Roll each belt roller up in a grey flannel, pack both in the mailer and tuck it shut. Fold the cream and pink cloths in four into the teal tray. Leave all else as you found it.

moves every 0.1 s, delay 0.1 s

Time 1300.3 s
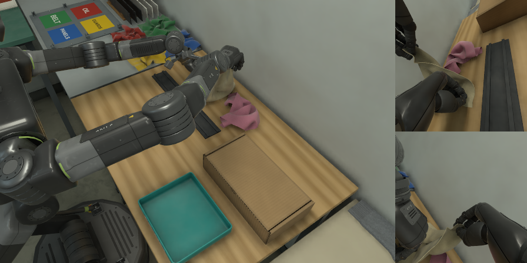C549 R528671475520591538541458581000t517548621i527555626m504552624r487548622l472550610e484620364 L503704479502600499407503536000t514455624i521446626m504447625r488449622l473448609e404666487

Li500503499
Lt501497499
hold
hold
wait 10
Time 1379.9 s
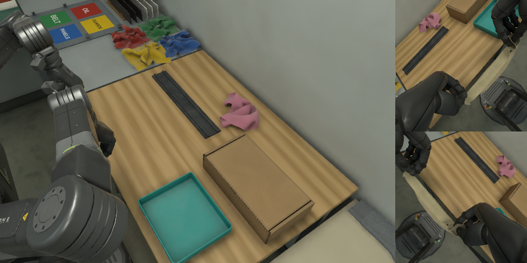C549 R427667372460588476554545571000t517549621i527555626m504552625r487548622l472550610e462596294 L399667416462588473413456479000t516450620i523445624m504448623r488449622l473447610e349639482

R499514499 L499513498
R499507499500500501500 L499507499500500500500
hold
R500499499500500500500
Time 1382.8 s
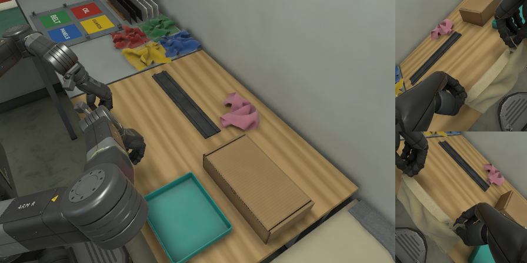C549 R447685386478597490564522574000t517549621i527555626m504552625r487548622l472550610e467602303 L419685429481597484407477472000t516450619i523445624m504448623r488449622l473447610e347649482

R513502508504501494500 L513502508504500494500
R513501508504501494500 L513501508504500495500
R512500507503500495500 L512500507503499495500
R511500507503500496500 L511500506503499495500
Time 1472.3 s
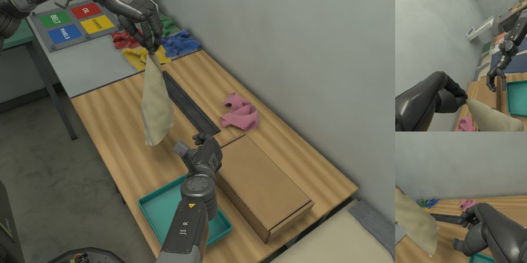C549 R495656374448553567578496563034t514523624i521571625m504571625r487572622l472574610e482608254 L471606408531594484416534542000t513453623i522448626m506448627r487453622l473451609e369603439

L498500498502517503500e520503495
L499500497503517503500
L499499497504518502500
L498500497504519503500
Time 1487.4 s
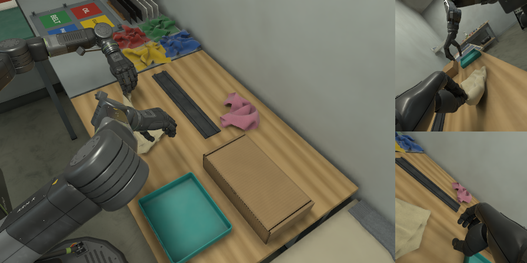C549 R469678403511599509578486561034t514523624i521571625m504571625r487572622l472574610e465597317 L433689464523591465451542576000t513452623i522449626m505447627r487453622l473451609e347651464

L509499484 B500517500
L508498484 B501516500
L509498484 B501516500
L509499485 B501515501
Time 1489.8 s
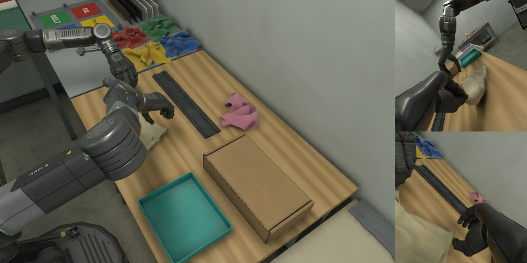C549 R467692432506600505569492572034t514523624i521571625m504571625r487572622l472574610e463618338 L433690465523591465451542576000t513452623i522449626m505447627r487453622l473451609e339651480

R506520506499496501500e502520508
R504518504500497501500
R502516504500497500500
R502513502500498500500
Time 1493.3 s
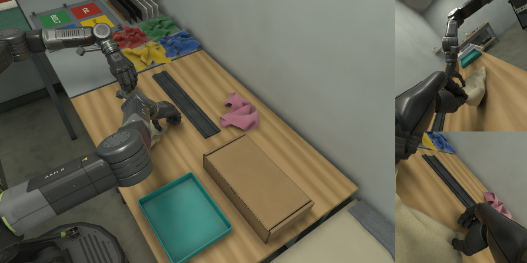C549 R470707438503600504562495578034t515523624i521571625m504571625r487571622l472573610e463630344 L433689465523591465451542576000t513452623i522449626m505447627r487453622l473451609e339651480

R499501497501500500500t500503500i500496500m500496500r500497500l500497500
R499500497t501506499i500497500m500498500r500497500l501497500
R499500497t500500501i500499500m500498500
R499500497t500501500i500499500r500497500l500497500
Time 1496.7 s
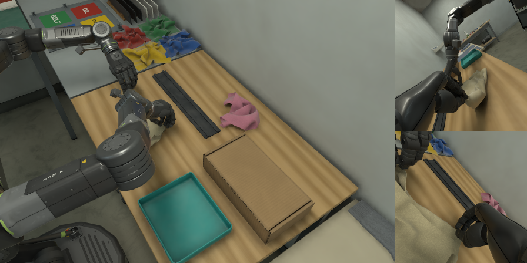C549 R467700434504600505562494578000t515544623i522557625m504556625r487552622l472553610e464625339 L433687464523591466449541575000t513452623i522449626m505447627r487453622l473451609e339650481

R499478492498501501500 L501489494502495501500
R499480493498500501500 L501490495502495502500
R499486494499500501500 L501493497502496502500
R500492496 L501495498
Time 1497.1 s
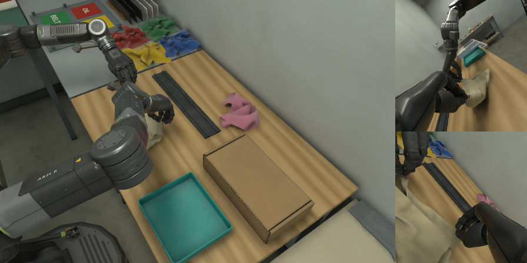C549 R467692431503600503563496578000t515544623i522557625m504556625r487552622l472553610e464620336 L434683462523593470443538573000t513452623i522449626m505447627r487453622l473451609e337647481

hold
hold
R499498499
hold
hold
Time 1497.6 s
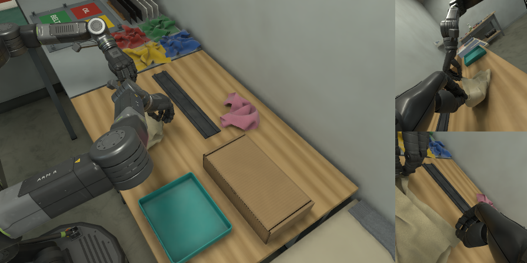C549 R467692431502600503563496578000t515544623i522557625m504556625r487552622l472553610e464619336 L434683462523593470443538573000t513452623i522449626m505447627r487453622l473451609e337647481

R499493495 L500494496501499500500
R498485491501499500500 L500488493501498500500
R497478486 L499482491501497500500
R497474483501499499500e500483484 L499479490501497501500
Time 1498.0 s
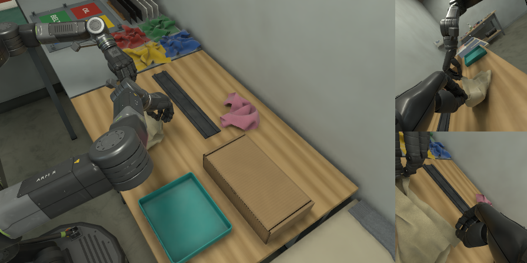C549 R466688429502600503562496578000t515544623i522557625m504556625r487552622l472553610e465617332 L434680461523593471442537572000t513452623i522449626m505447627r487453622l473451609e335645481

R496470482501499499500e499480481 L499476489502497501500
R495468481502498499500 L500475488502496501500
R494468480502498499500 L499475487501496501500
R493468480502498499500 L498474486500496500500
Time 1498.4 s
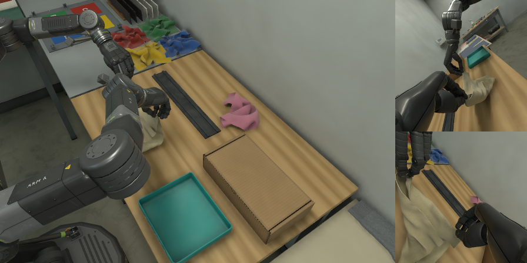C549 R464676422504600506561493579000t515544623i522557625m504556625r487552622l472553610e465609323 L434671457523594475437534570000t513452623i522449626m505447627r487453622l473451609e334641482

R491467478502498498500 L495472484500497500500
R489465477502497498500e495482473 L492471482500497500500e492485500
R486464475503497498500e494482470 L490469480500496500500
R485464474503497498500e494485469 L487469478500496500500
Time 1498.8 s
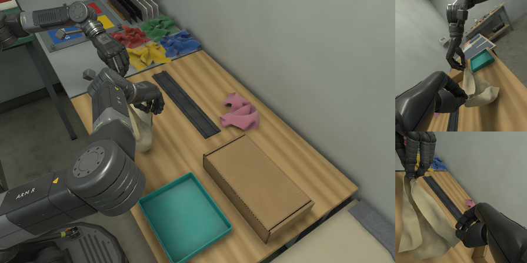C549 R461662413507599509558489581000t516544623i522557625m504556625r487552622l472553610e463602311 L432660450524594476434534567000t513452623i522449626m505447627r487453622l473451609e330635482

R485466474503497498500e494488470 L487471478500496500500
R486470476503497498500e493490472 L487474480500496500500
R487475480503497498500 L489477482500496500500
R488479482503498498500 L490480484500495500500
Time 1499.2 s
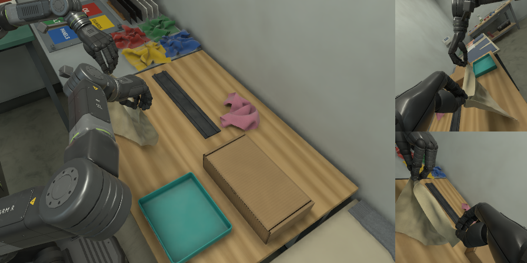C549 R455648403510598515554482583000t516544623i522557625m504556625r487552622l472553610e460598299 L426648442526594478430534563000t513452623i522449626m505447627r487453622l473451609e325631481

R489481484503499498500 L491481486500495500500
R490483485503499498500 L491483487500496500500
R491486488 L492487489500497500500
R493490491502500499500 L494490492500497500500
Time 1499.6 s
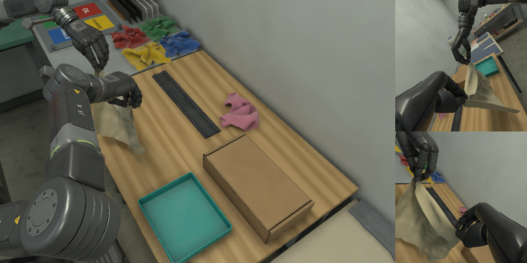C549 R450641397512597519551477583000t516544623i522557625m504556625r487552622l472553610e458597292 L423641437527594480426534558000t513452623i522449626m505447627r487453622l473451609e322628480

R497495494
R499498497 L499497498
hold
R500499500
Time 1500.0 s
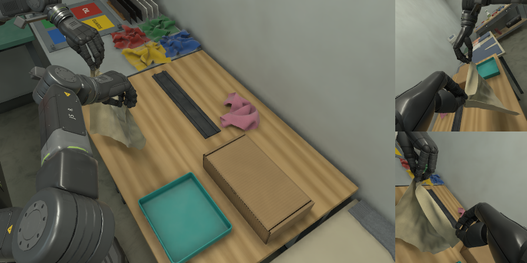C549 R449639396513597521551476582000t516544623i522557625m504556625r487552622l472553610e458596291 L422639436528594480425534556000t513452623i522449626m505447627r487453622l473451609e322627480

hold
hold
hold
hold
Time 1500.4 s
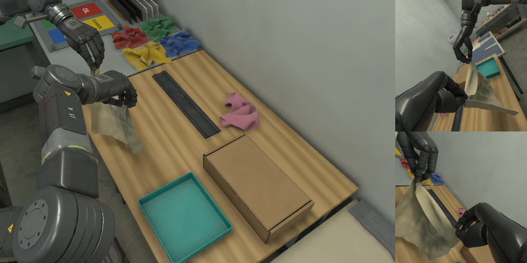C549 R449639396513597521551476582000t516544623i522557625m504556625r487552622l472553610e458596291 L422639436528594480425534557000t513452623i522449626m505447627r487453622l473451609e322627480

hold
hold
hold
hold
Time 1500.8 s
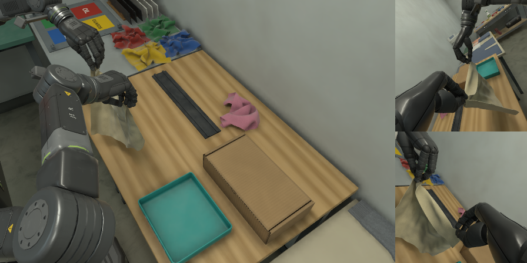C549 R449639396513597521551476582000t516544623i522557625m504556625r487552622l472553610e458596291 L422639436527594480425534557000t513452623i522449626m505447627r487453622l473451609e322627480

hold
hold
hold
hold
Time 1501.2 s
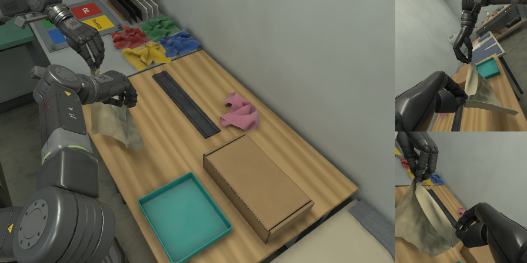C549 R449639396513597521551476582000t516544623i522557625m504556625r487552622l472553610e458596291 L422639436527594480425534557000t513452623i522449626m505447627r487453622l473451609e322627480

hold
hold
hold
hold
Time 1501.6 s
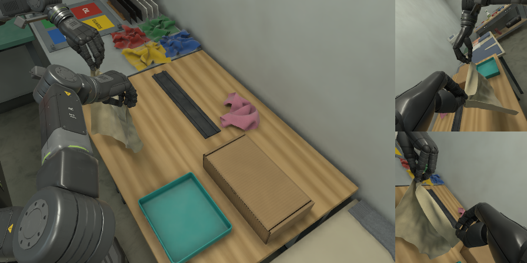C549 R449639396513597521551476582000t516544623i522557625m504556625r487552622l472553610e458596291 L422639436527594480425534557000t513452623i522449626m505447627r487453622l473451609e322627480

hold
hold
hold
hold
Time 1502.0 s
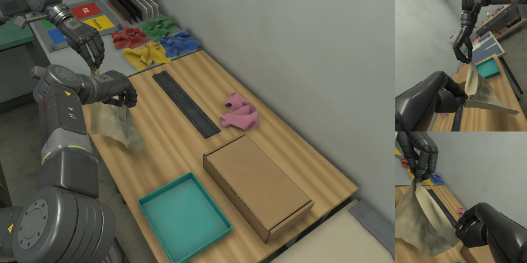C549 R449639396513597521551476582000t516544623i522557625m504556625r487552622l472553610e458596291 L422639436527594480425534557000t513452623i522449626m505447627r487453622l473451609e322627480

hold
hold
hold
hold
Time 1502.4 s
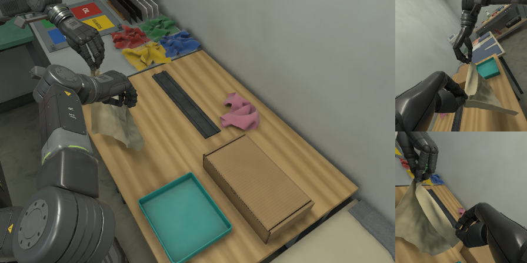C549 R449639396513597521551476582000t516544623i522557625m504556625r487552622l472553610e458596291 L422639436527594480425534557000t513452623i522449626m505447627r487453622l473451609e322627480

hold
hold
hold
hold
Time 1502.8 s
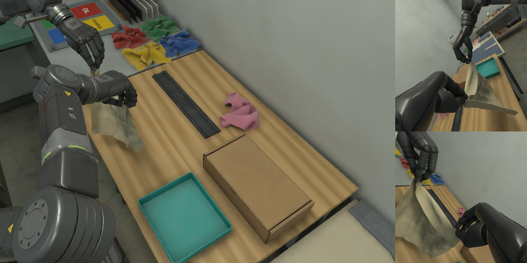C549 R449639396513597521551476582000t516544623i522557625m504556625r487552622l472553610e458596291 L422639436527594480425534557000t513452623i522449626m505447627r487453622l473451609e322627480

hold
hold
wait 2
R502502495499499501500 L499503494500498501500
R505506491498498501500 L498506487501497502500
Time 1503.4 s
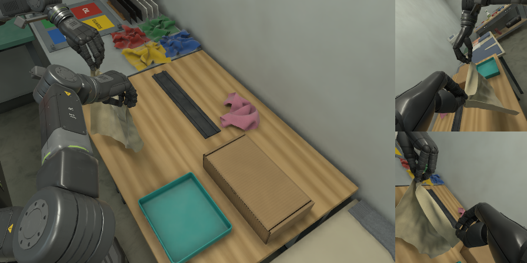C549 R449640395512597520551477583000t516544623i522557625m504556625r487552622l472553610e458597290 L422640435527594480424534556000t513452623i522449626m505447627r487453622l473451609e322627480

R508509488497497502500 L498509481502496502500
R509511486497497502500 L497511477502496503500
R509513485497497502500e502510485 L498512475502495503500
R509514486497497502500e501509486 L498514476502495503500
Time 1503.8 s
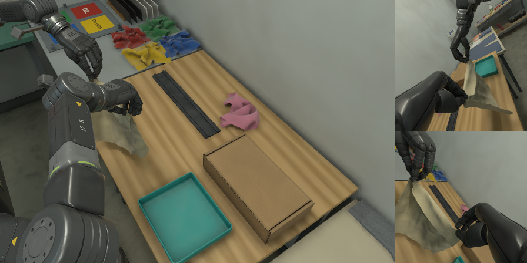C549 R453645390509598516548482586000t516544623i522557625m504556625r487552622l472553610e459601285 L421645427524596484419529552000t513452623i522448626m505448627r487453622l473451609e323625480

R509515490497496502500 L499515479502494502500
R508517494497496502500 L500516484501494502500
R509517499497497501500t504519489i498486494r500499500 L503517489500494501500
R511519504497497501500 L504519492500494500500e506497499
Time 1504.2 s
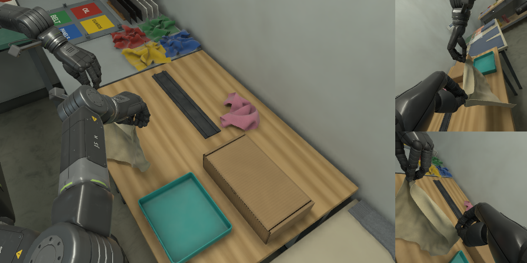C549 R457652387506599512544487589000t515550620i522555624m504554624r487551622l472553610e461606282 L421652420523597488415526545000t513452623i522449626m505448627r487453622l473451609e326624480

R514521507498496501500 L506521495500494500500
R516522509499496501500 L508522497500494500500
R518521509499497500500 L509522499500495500500
R519521510499498500500 L509520500500496500500
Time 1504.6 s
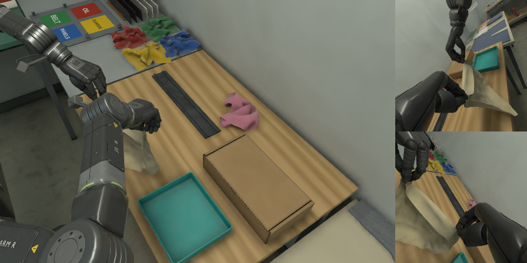C549 R463661391504599510539490591000t515550620i521556625m504554624r487551622l472553610e464610286 L424661418524597490411526538000t513452623i522449626m505448627r487453622l473451609e329624480

R517519510500499500500 L508518503500496499500
R515516510e505507509 L509517506500497499500
R513514511502500499500e504505509 L510516509500498498500
R512514512503500498500e504506510 L511514512500498498500
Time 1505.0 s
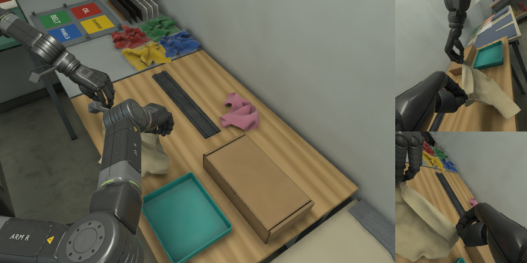C549 R470669396504599510538489592000t515550620i521556625m504554624r487551622l472553610e466614290 L429669421525596490410527534000t513452623i522449626m505448627r487453622l473451609e332628481

R512513513504500498500 L511514514499498498500
R512513514504500498500 L512513515499499497500
R512512515504500499500 L513513516499499497500
R512512515504500499500 L513512517499499497500e502505500
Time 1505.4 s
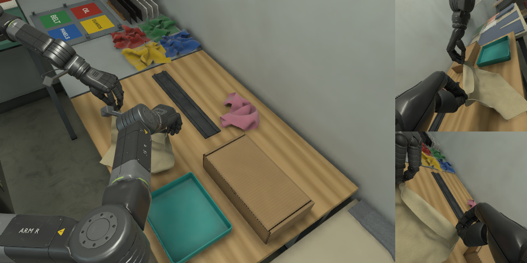C549 R476675402506599515538484591000t515550620i521556625m504554624r487551622l472553610e468618295 L434675427528595489410530532000t513452623i522449626m505448627r487453622l473451609e332632481

R512512515503500498500 L513511517499499497500
R512512515503500498500 L513511516500498496500
R513512516503501499500 L514512516500498497500
R514513517503501499500 L514511517499499497500
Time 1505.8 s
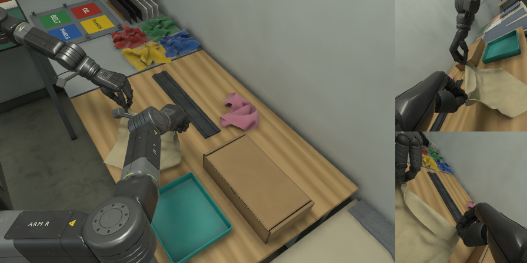C549 R481680409508598519538479590000t515550620i521556625m504554624r487551622l472553610e470622300 L440681435533594489411534530000t513452623i522449626m505448627r487453622l473451609e333634481

R515513518503501499500t504519490 L515510519499499497500
R516513520503501498500 L515512521499498497500
R516512520e502510523 L515511521499498497500
R515513520502501499500e501508522 L515511521499499497500e509504499
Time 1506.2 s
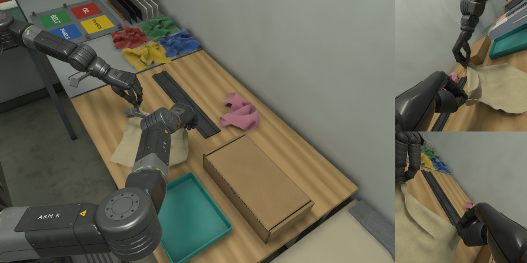C549 R488686418509597522538476589000t515551620i521556625m504554625r487551622l472553610e471627309 L447686443537592488412538527000t513452623i522449626m505448627r487453622l473451609e336638481

R514512518502502499500e500508521 L514509519500499497500
R512509515502502499500m501492496 L513506517500499497500
R510508511502501499500 L509507512500499498500
R507504509502501499500 L507503509500499498500
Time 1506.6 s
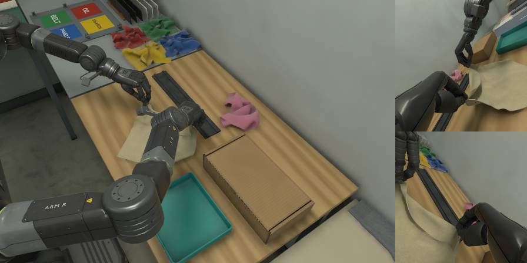C549 R494691425511596524540474588000t515551620i521556625m504554625r487551622l472553610e471630316 L453689451540591488413542526000t513452623i522449626m505448627r487453622l473451609e339640481

R504502504i499484493 L503501504
L500500501
hold
hold
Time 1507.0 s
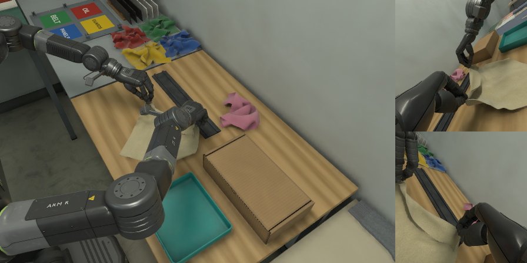C549 R495692426511596525540473587000t515551620i520557625m504554625r487551622l472553610e471631317 L454690452541591488413542526000t513452623i522449626m505448627r487453622l473451609e339641481

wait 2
Rt503516491i500485494m501493496r500501500
Rt502504498i500491497m500497498r500503500l500503500
R499498500t500488503i501501500m500504500r500507500l499508500
Rt500483504i501503500m500506500r500507499l500509500
Rt500483504m500507501r500507500l500506499
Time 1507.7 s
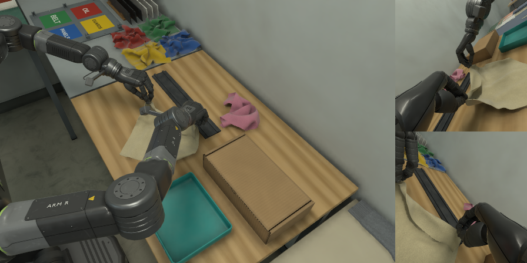C549 R495692426511596525540473587000t515542622i521557625m504557624r487556621l472560610e471631317 L454690452541591488413542526000t513452623i522449626m505448627r487453622l473451609e339641481

R499498499t500491502m500503501
Rt500494501i500504501m500504501r500506500l500504500
R499498498t500497500i500504500r500504500
R498493498499501500500t500495500i500505500m500505500r500505500l500505500
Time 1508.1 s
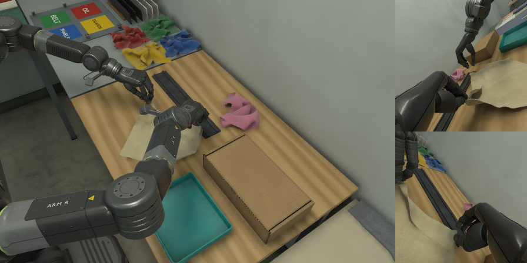C549 R495692426511596525540473587016t515531625i521562626m504563626r487563621l472565609e471631317 L454690452541591488413542526000t513452623i522449626m505448627r487453622l473451609e339641481

R497486497498503501500t500496500i500505500m500504500r500504500l500504500
R495480496497505502500t500496500r500504500l500504500
R492479495496508502500t500495500i500505500m500505500r500505500l500506500
R488483494495509502500
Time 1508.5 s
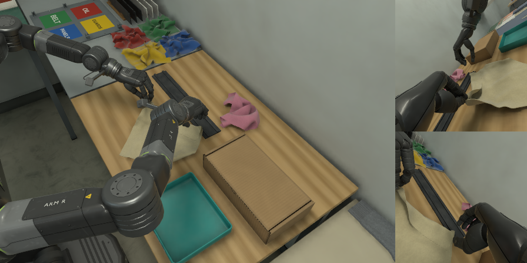C549 R493685425511597520547477585026t515526624i521567625m504567626r487568621l472570609e471626317 L454690452541591488413542526000t513452623i522449626m505448627r487453622l473451609e339641481

R484491493496510502500
R479498491496511502500r500501500e497489505
R473500490497512503500
R468500488497512503500
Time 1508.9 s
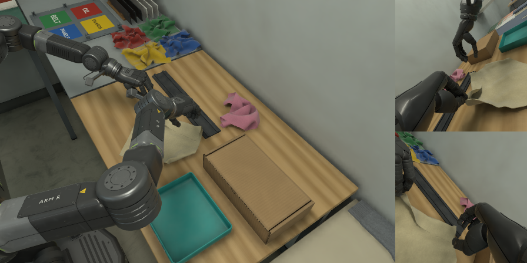C549 R485683421510599513561483578032t515524624i521570625m504570625r487571621l472573609e469622318 L454690452541591488413542526000t513452623i522449626m505448627r487453622l473451609e339640481

R465501487497512502500
R464500488497512502500e496492510
R465501488497512502500e495490513
R467504489498513503500
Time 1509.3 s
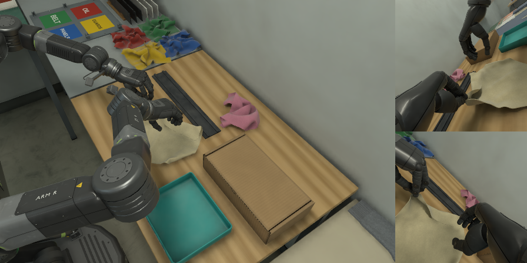C549 R470684416509599508574488566032t515524624i521570625m504570625r487571621l472573609e468619322 L454690452541591488413542526000t513452623i522449626m505448627r487453622l473451609e339641481

R468506490498513502500
R469510491498513502500
R468513492498513502500e494501523
R469516492499513502500e494503525
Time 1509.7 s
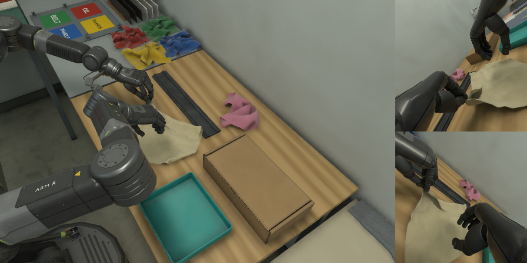C549 R457688413507600504586492551032t515524624i521570625m504570625r487571621l472573609e466619330 L454690452541591488413542526000t513452623i522449626m505448627r487453622l473451609e339641481

R471518493499512502500
R475519493499511502500
R479519494499509501500
R484518495499506501500
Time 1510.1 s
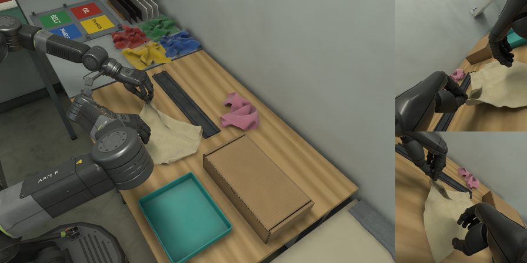C549 R446696410506600502593494536032t515524624i521570625m504570625r487571621l472573609e464623339 L454690452541591488413542526000t513452623i522449626m505448627r487453622l473451609e339641481

R488517496499504501500
R492515496500503501500
R494513497500502501500
R497508498
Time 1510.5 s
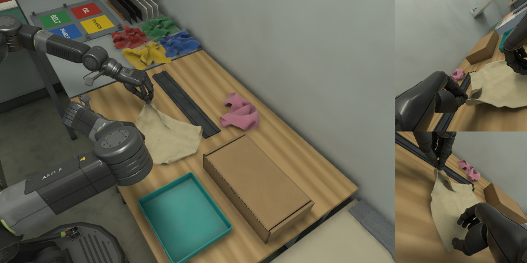C549 R442703409504600501595496532032t515524624i521570625m504570625r487571621l472573609e463628343 L454690452541591488413542526000t513452623i522449626m505448627r487453622l473451609e339641481

R499503499500501500500
Re498498503
hold
hold
